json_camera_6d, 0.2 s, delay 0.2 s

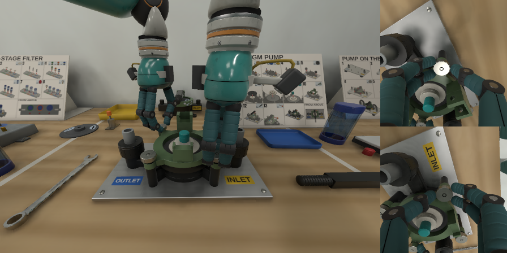R 47 42 218, -1 90 43, -26 41 -87, 22, tips 0 -20 145, 12 19 146, -12 19 146. L -73 -10 326, 1 91 42, 49 -37 79, 22, tips 0 19 145, 12 -20 146, -12 -20 146. Base. Head 0 25. Camera 215, 0 -91 -42
{"right": {"position": [0.047, 0.042, 0.218], "rotation": [0.965, 0.123, -0.231, -0.261, 0.412, -0.873], "gripper": 0.022, "thumb": [0.000, -0.020, 0.145], "index": [0.012, 0.019, 0.146], "middle": [-0.012, 0.019, 0.146]}, "left": {"position": [-0.073, -0.010, 0.326], "rotation": [-0.871, -0.198, 0.449, 0.491, -0.370, 0.789], "gripper": 0.022, "thumb": [0.000, 0.019, 0.145], "index": [0.012, -0.020, 0.146], "middle": [-0.012, -0.020, 0.146]}, "base": [0.000, 0.000, 0.000], "head": [0.000, 0.438]}

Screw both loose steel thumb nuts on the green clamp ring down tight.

{"right": {"position": [0.046, 0.041, 0.218], "rotation": [0.788, -0.257, 0.560, 0.616, 0.347, -0.707], "gripper": 0.024, "thumb": [0.000, -0.020, 0.145], "index": [0.012, 0.018, 0.146], "middle": [-0.012, 0.018, 0.146]}, "left": {"position": [-0.073, -0.010, 0.326], "rotation": [-0.916, 0.172, -0.363, -0.401, -0.380, 0.834], "gripper": 0.022, "thumb": [0.000, 0.019, 0.145], "index": [0.012, -0.019, 0.147], "middle": [-0.012, -0.019, 0.146]}, "base": [0.000, 0.000, 0.000], "head": [0.002, 0.437]}
